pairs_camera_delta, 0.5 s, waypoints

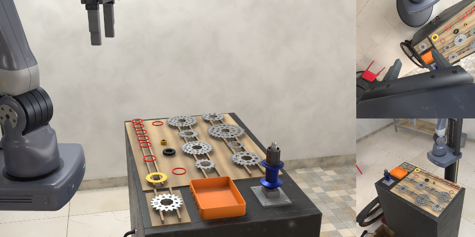R -164 -182 954, 1 93 36, 16 -36 92, 82. Base. Camera 624, -1 -93 -36

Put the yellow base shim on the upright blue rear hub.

position x=+47 y=+133 z=+129 rotation rx=+0.3 ry=+31.0 rz=+12.1 grip=-9 | base forward=+0 left=+0 turn_left=+0.0
